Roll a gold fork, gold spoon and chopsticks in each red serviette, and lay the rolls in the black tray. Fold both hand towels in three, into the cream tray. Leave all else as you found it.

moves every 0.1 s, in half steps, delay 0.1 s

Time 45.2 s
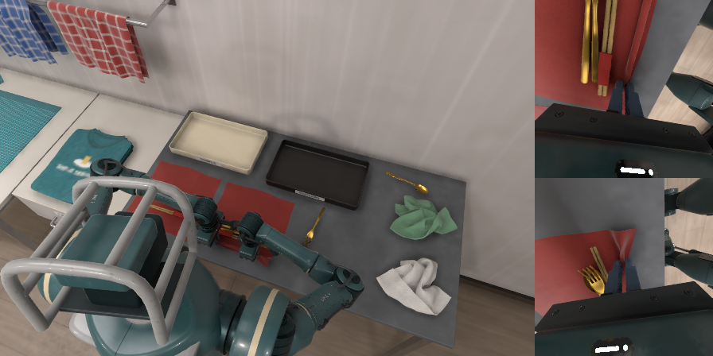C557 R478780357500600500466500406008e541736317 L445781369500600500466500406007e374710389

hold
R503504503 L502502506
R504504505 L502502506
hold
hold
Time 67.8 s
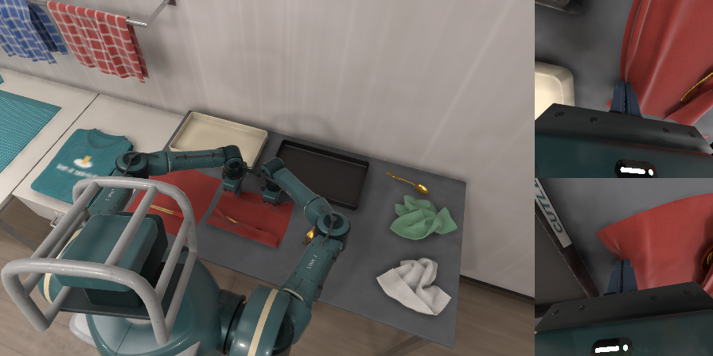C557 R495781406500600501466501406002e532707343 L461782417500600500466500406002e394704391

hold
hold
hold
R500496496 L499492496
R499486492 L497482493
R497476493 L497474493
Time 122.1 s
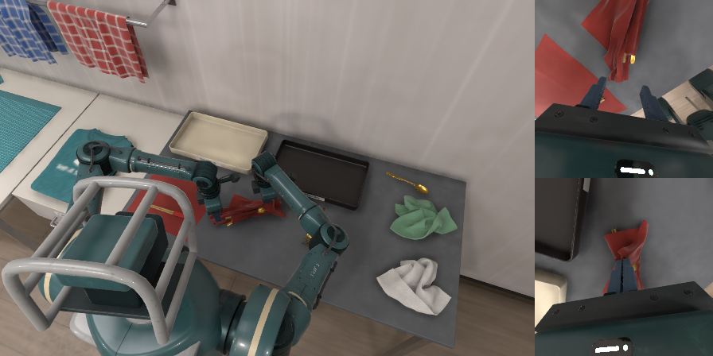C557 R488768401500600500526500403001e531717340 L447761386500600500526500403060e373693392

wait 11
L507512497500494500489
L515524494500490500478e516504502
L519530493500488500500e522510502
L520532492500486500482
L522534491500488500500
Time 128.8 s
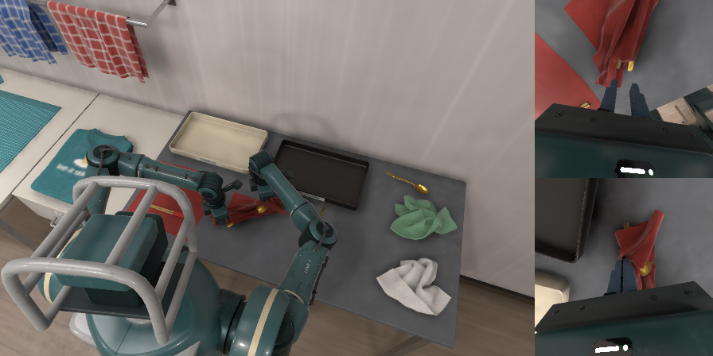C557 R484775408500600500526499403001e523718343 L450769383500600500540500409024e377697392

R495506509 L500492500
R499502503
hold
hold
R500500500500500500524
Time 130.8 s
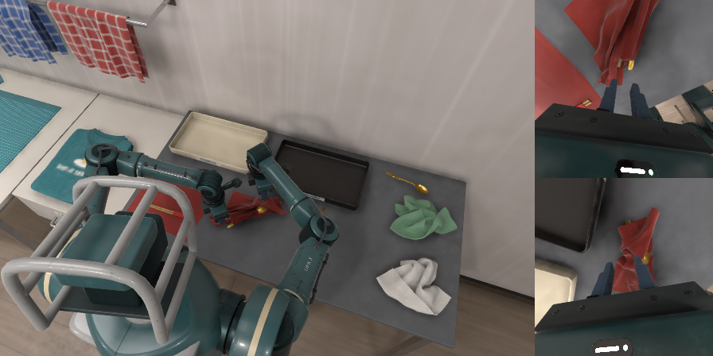C557 R485766407500600500526500404040e525714344 L450767383500600500540500409024e376696392

R532494455
R526496462
R513498480498500501500
R503500492
hold
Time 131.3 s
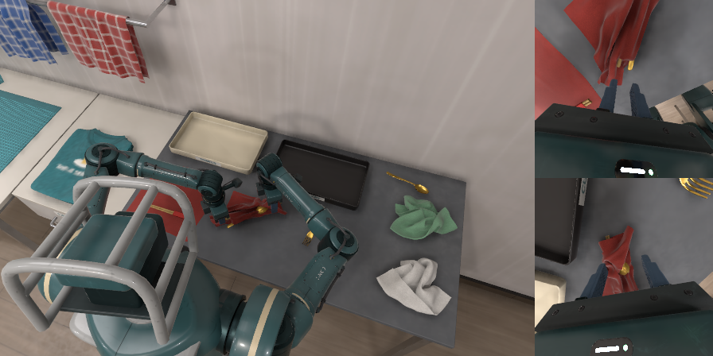C557 R492764397500600500526500403060e536716337 L450767383500600500540500409024e376696392

R500500500
hold
hold
R501500502
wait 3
R510506498500514500491 L490504506500514500504
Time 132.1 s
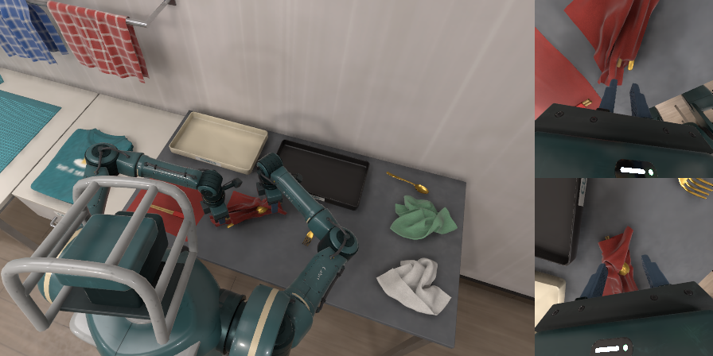C557 R492764397500600500526500403060e536716337 L450767383500600500540500409024e376696392

R519510495500528500482 L479508512500528500507
R525514492500534500500 L472512517500536500500
R529516491500536500488 L469514521500536500504
R529518491500534500500 L469514519500534500500
R525518492500530500497 L472514517500530500500
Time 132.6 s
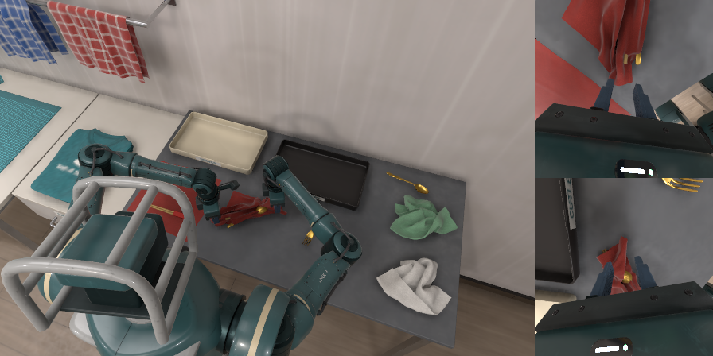C557 R497767396500600500502500400035e539718334 L444769386500600500517500401035e371697391

R519520495500522500500 L479516512500522500500e486496497
R513520495502514499500 L487518510500514500500
R509524496 L493520505500508500500
R504528499 L496526501
R500530500 L500528500
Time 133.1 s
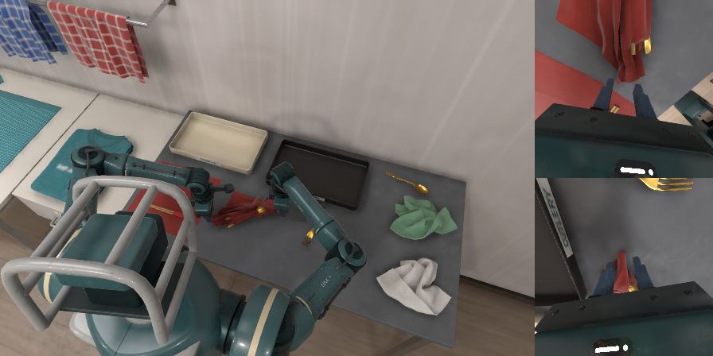C557 R502773394500600500484500401032e541721330 L439774389500600500498500400035e367697391

R498530501 L500528500
R498526501 L500524500
R500520500 L500522500
R500512500
hold
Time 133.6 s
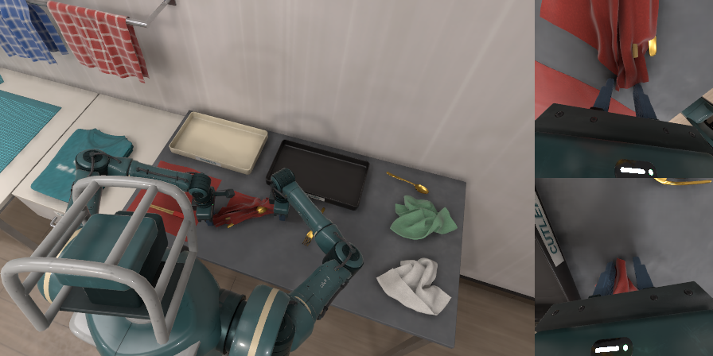C557 R502780395500600500485500401032e539723329 L439782389500600500498500400035e368701390

hold
hold
R501504504498500501487 L501500502500500500486
R503504507498500501476 L501500502500500500473
R504504509
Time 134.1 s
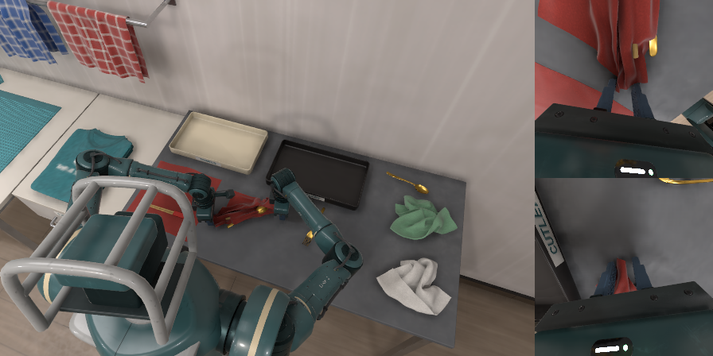C557 R502780396500600500485500401020e539723330 L439781389500600500498500400020e368701390

R502504510500500500480 L500500500500500500490
R501504508 L500500500500500500495
R502504506 L500502500
hold
hold
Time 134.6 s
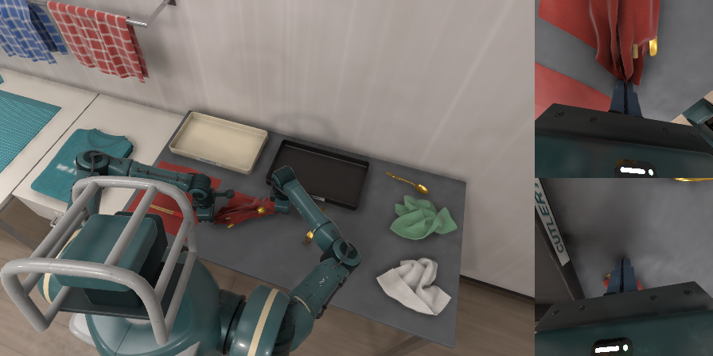C557 R502780397500600501485500401002e538723331 L439781389500600500498500400003e368701390

hold
R504498500499494498500 L498496501501496502500
R507492502499486498500 L496488500500492500500
R510486503498482501500 L493482498500492500500
R512482502498482501500 L491480499500492500500
R512482502500484500500 L494482500500492500500
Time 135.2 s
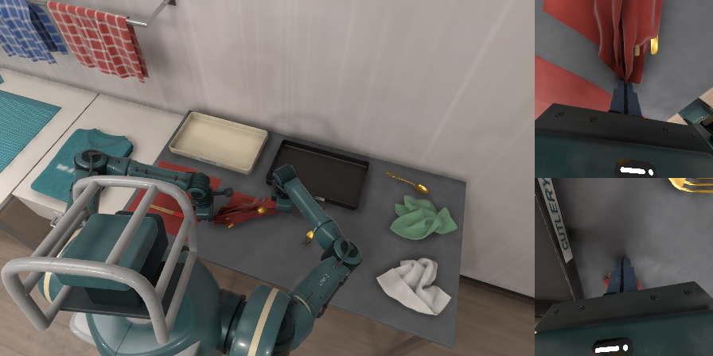C557 R504778398500600500495500400002e539721331 L438779389500600500503500400003e366700390

R512484502500484500500 L493482498500492500500
R509486501500484500500 L493484498500492500500
R507488502500488500500 L494488500500492500500
R504494500500492500500 L497494499
R504498500
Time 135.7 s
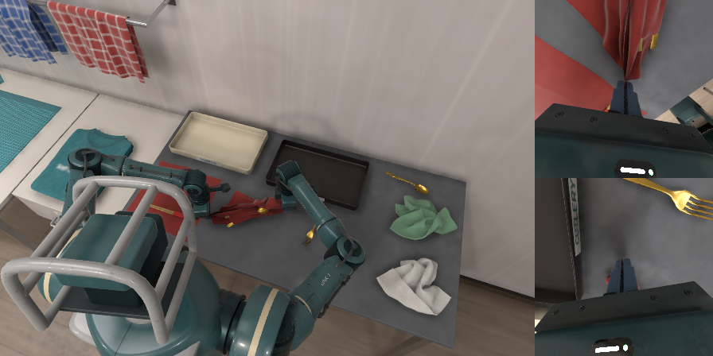C557 R506775398500600500508500400002e540719331 L437775389500600500510500401003e364698390

hold
L498500501
hold
hold
R504500500 L496500500
R507500502 L493500498
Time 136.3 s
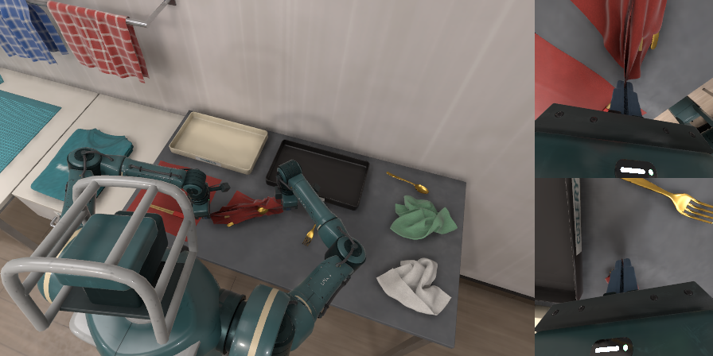C557 R506774398499600500509500400002e541719331 L437774389500600500511500401003e364698390

R509500501
L496502500
hold
hold
hold
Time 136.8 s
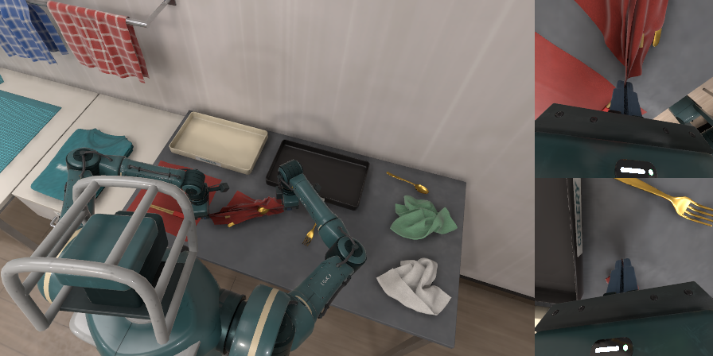C557 R507774398499600500509500400002e541719331 L436774389501600500510500401003e363698389

R507500502 L494500500
hold
R509500501 L494500500
R509500501 L493502498
L494502500
hold
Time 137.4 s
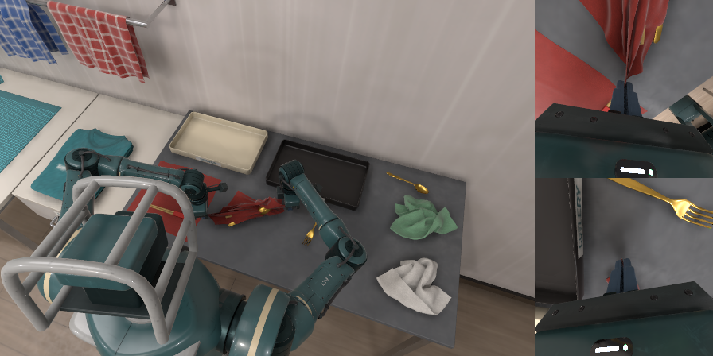C557 R508775398499600500509500400002e541719331 L435774389501600500510500401003e362698389

hold
hold
R507498502 L495500498
L493500498
R509500501 L491502499
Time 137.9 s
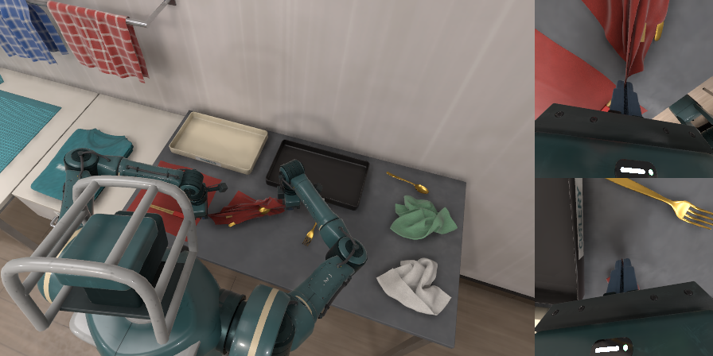C557 R508774398499600500509500400002e541719331 L434774389500600500511500401002e362698389

R504500500 L496500500500500500495
R503500501
hold
hold
hold
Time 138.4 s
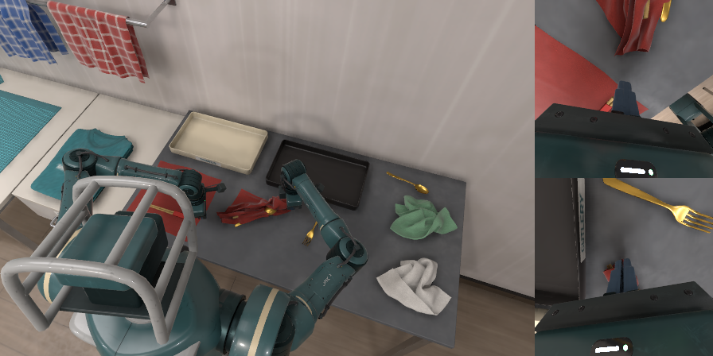C557 R509774399500600500509500400002e542719331 L433774389500600500511500401000e361698389

hold
R500500500 L500490500500500500516
L500482500500500500530
L500478500
L502478499500500500530
L515480500
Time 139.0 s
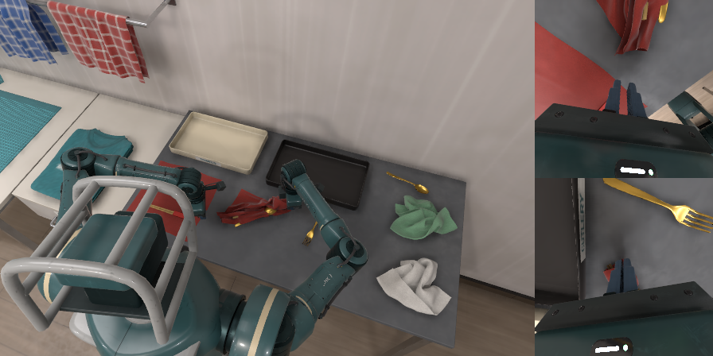C557 R509774399500600500509500400002e542719331 L433771389500600500511500401022e360696389

L529484504500500500518
L548486507
L561488508500500500506
L561490508
L550492506
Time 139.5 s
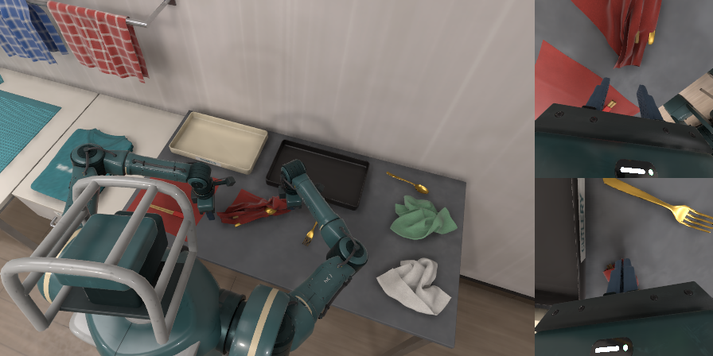C557 R509774399500600500509500400002e542719331 L443767390500600500511500401050e369695391

L527496504
L509498501
hold
hold
hold
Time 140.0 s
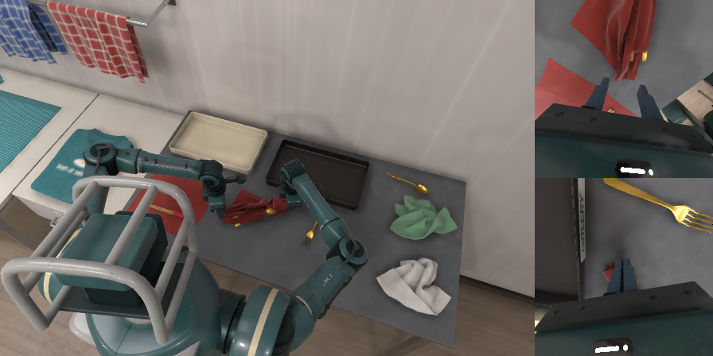C557 R509774399500600500509500400002e542719331 L450766391500600500511500401050e376696392

hold
hold
hold
hold
hold
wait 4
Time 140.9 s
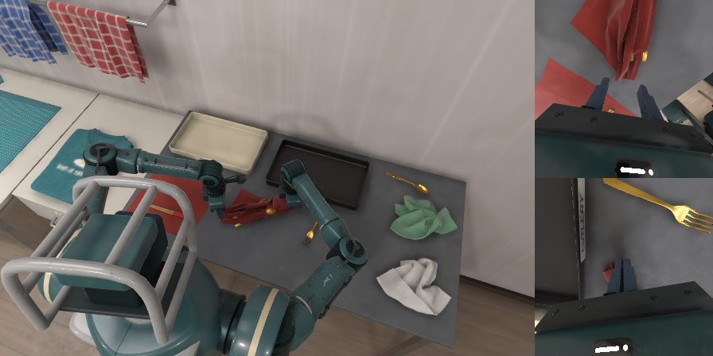C557 R509774399500600500509500400002e542719331 L450766391500600500511500401050e376696392

hold
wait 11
R492488507500494500500 L496500500
R484476515500486500500 L491500499
R478468521500484500500 L487500499
R475468523500484500500 L485502500
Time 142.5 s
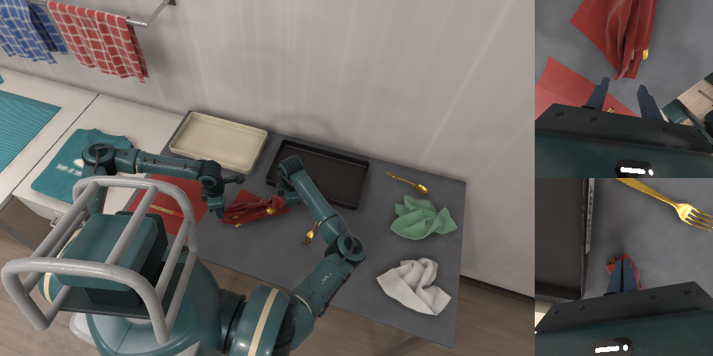C557 R506770401500600500517500401002e539716334 L448766391500600501511500401050e374696392

R473474525500482500500 L487500499
R473482524500482500500 L488500498
R471490524500484500500 L489500500e491492499
R468498523500482500500 L491500499
R466502524502482499500 L493500498
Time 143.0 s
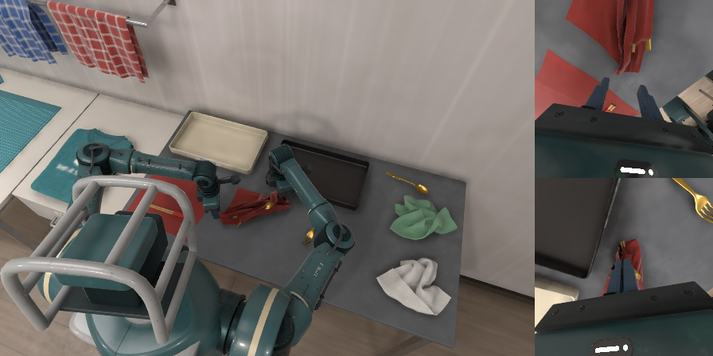C557 R499766407500600499531500405002e534713339 L445766391501600501511500401050e372695392

R465502525502482499500 L493500498
R465502525500482500500 L493500498
R465504525500482500500 L494500500
R469504521500484500500 L494500500
R478502515500486500500 L496500500
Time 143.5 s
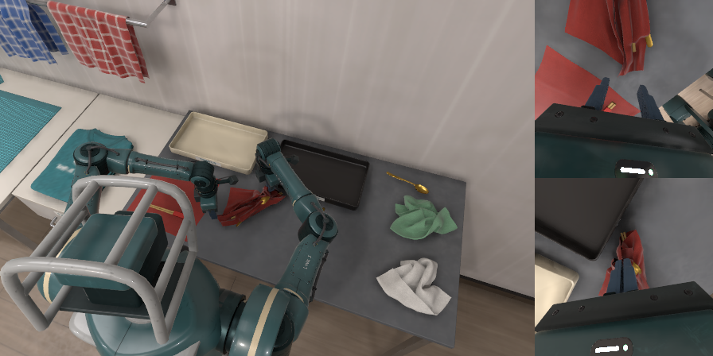C557 R490767414500600500547500412002e523712345 L444766390500600501511500401050e370695391

R488500509
hold
R500500500500498500500
hold
hold
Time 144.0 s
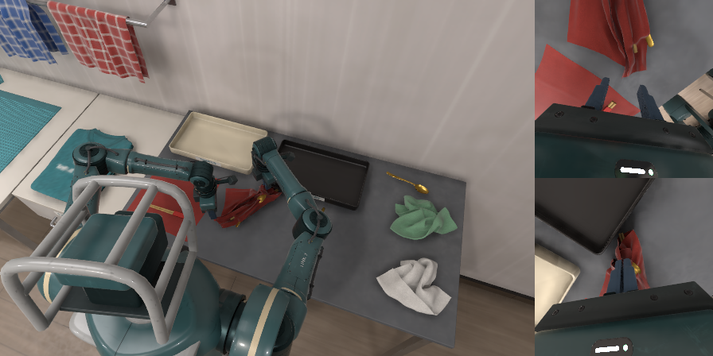C557 R487767415500600500552500414002e520711347 L443766390500600500511500401050e369694391

hold
R505498485500508500500
R510498470500516500500
R514498460500520500500
R515496456500520500500
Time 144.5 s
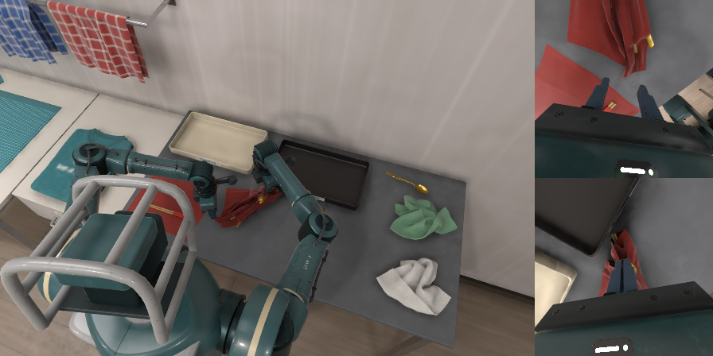C557 R489767410500600500543500410002e526713344 L443766390500600500511500401050e369695391

R516496453500518500500
R513498452498516501500
R510498455498516501500
R507500458498514501500
R502502461498510501500
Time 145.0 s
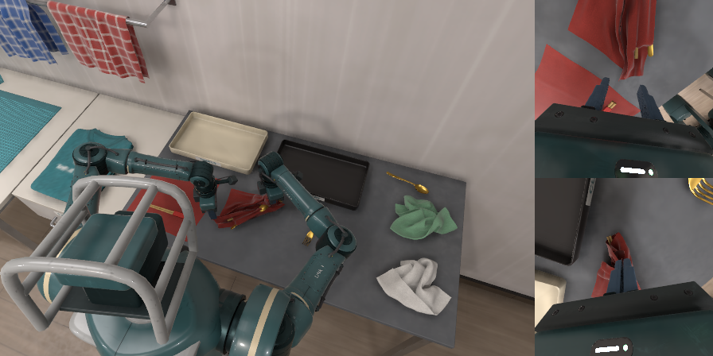C557 R493766398500600500528500404002e536716336 L443766390500600500511500401050e369695391

R498504462500508500500
R497510465500508500500
R497514465500508500500
R495518465498508501500
R495518465498506501500
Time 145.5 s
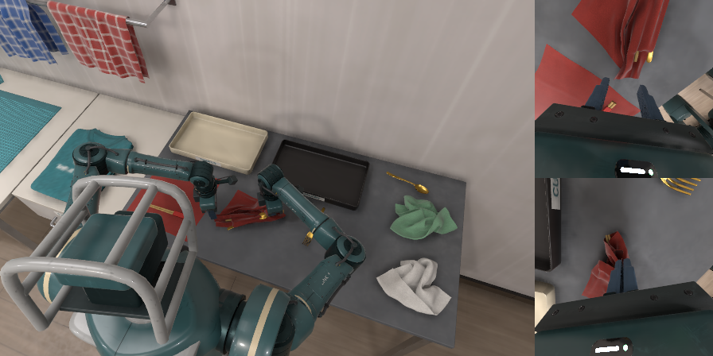C557 R492769388500600500521500402002e541719330 L443766390500600500511500401050e369695391

R495518470500506500500
R495518472500506500500
R497514475
R497512482500504500500
R498506490
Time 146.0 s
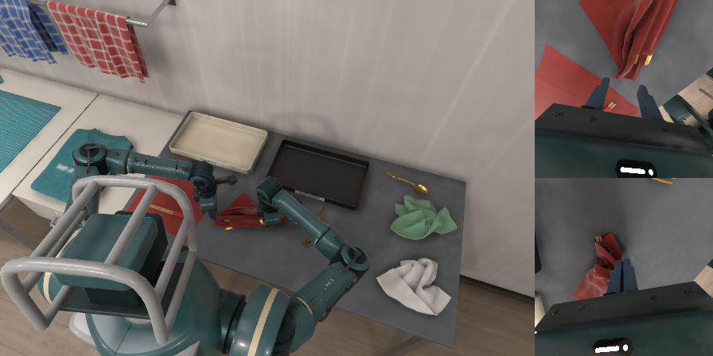C557 R491773381500600500517500401002e543722327 L443766390500600500511500401050e369694391

hold
hold
hold
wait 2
L496510501500514500500
L493520503500528500500
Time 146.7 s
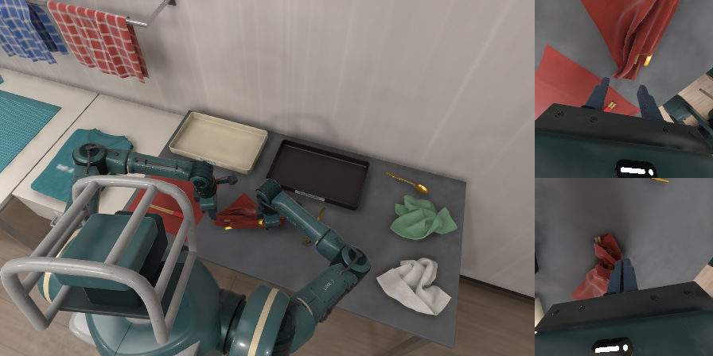C557 R491773380500600500516500401002e543722326 L443766390500600501506500400050e369695391

L491526504500534500500
L491528504500534500500
L493528505500526500500
L495528504500516500500
L498528501500508500500
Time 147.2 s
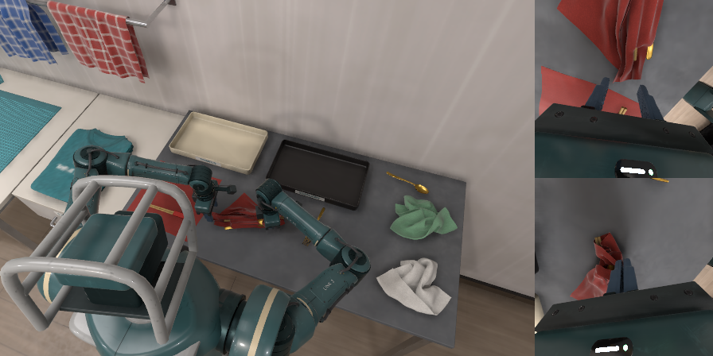C557 R491773380500600500516500401002e543722326 L441773391500600500482500402050e368697391

L500526500
L500524500
L500522500
L500520500
L500516500
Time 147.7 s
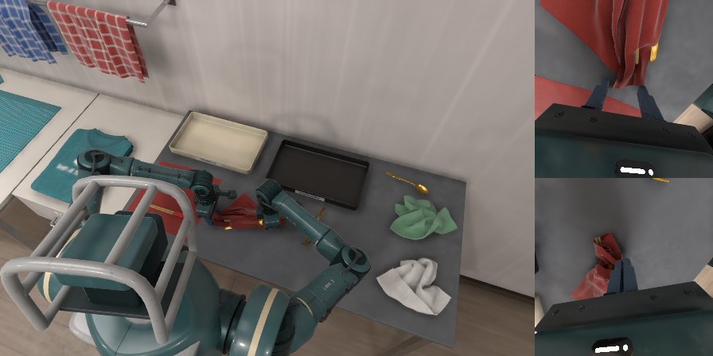C557 R491773380500600500516500401002e543722326 L441780391500600500479500402050e369701390

L500510500
hold
hold
L500500500500500500478
hold
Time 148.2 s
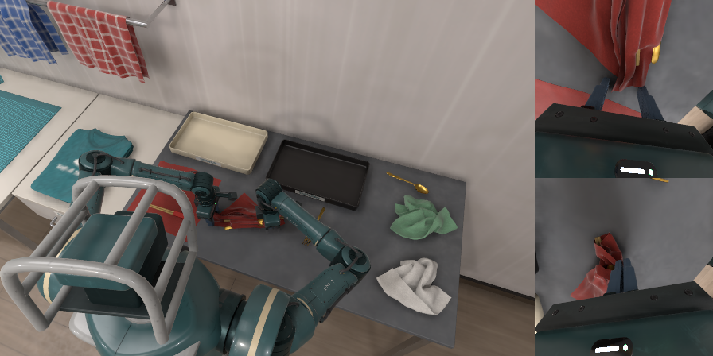C557 R491773380500600500516500401002e543722326 L441782391500600500479500402050e369702390

hold
hold
hold
hold
L500500500500500500490
L500500500500500500490
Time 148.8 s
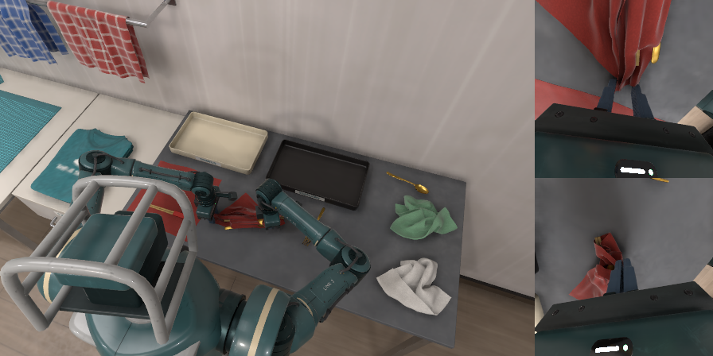C557 R491773380500600500516500401002e543722326 L441782391500600500479500402028e369702390

L500500500500500500490
L500500500500500500491
hold
hold
L500500500500500500495
